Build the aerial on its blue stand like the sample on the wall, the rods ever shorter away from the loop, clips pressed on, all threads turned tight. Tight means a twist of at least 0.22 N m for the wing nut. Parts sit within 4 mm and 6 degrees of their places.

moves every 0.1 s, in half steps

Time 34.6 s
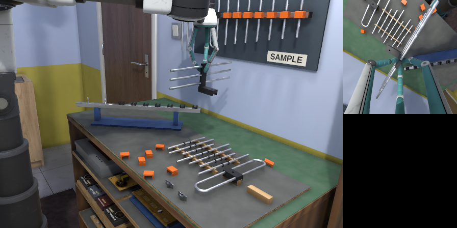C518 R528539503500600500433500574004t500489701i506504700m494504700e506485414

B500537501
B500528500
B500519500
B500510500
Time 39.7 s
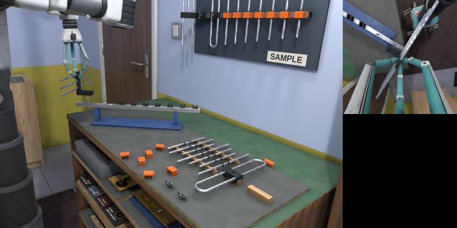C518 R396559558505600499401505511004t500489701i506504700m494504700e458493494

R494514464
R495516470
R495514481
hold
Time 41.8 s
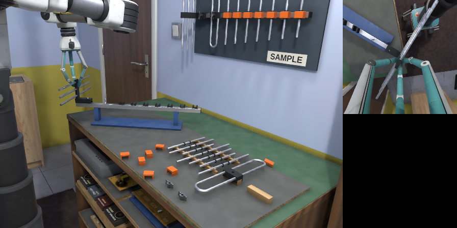C518 R396566552506600498401506510004t500489701i506504700m495504700e460496492

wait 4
R496504501
R496506501
hold
R497508499
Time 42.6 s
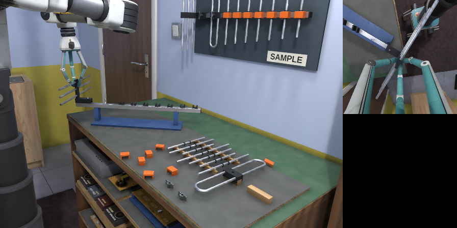C518 R396566552506600498401506510004t500489701i506504700m495504700e460496492

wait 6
R498504501
hold
R498502501
R496500500
R495500498
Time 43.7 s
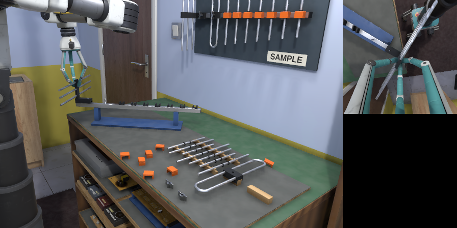C518 R396566552506600498401506510004t500489701i506504700m495504700e460496492

R494500500
R494498502
R497500503
R496502501
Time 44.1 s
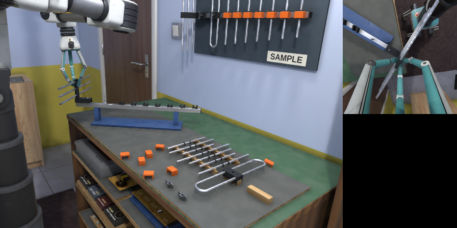C518 R396566553506600498401506510004t500489701i506504700m494504700e459496492

R498506501
hold
R497506499
hold
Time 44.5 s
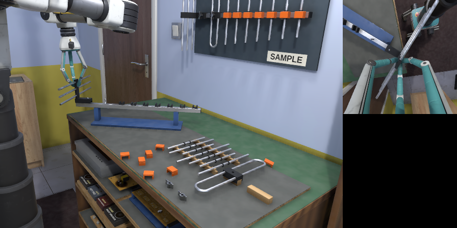C518 R396566552506600498401506510004t500489701i506504700m494504700e459496492

R497506499
R498504501
R501502502
hold
R501500502
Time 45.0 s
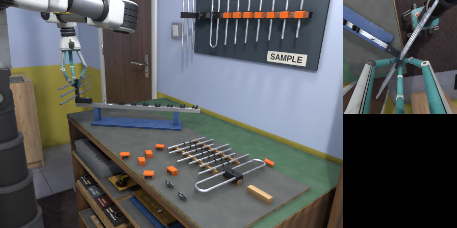C518 R396566553506600498401506510004t500489701i506504700m494504700e460496492

R500500500
R501500497
R499498496
R498498494
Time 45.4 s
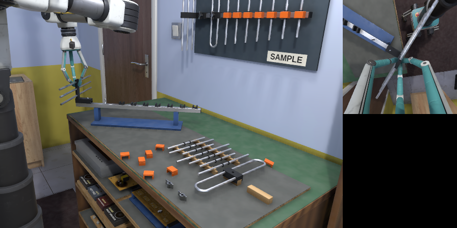C518 R397566552506600498401506510004t500489701i506504700m494504700e460496492

hold
R497504499
R497506499
R497508499
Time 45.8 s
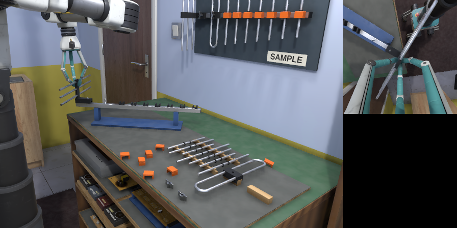C518 R396566552506600498401506510004t500489701i506504700m494504700e460496492

hold
R500506500
R501506502
R501504502
R497502499
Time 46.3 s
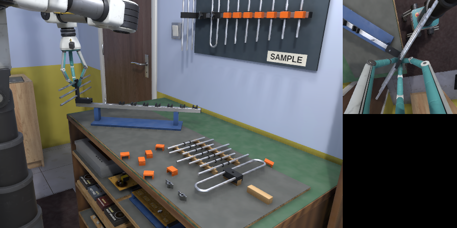C518 R396566552506600498401506510004t500489701i506504700m495504700e460496492

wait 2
R499504498
hold
R497506499
hold
R498504501
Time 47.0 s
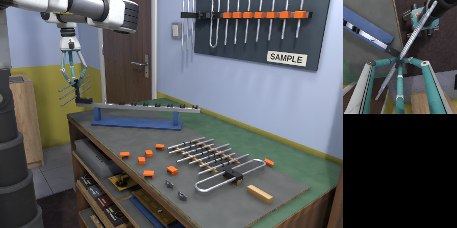C518 R396566552506600498401506510004t500489701i506504700m495504700e460496492

R497502499
hold
R497504499
hold
R497506499
R496506501
R493504503
R496502500
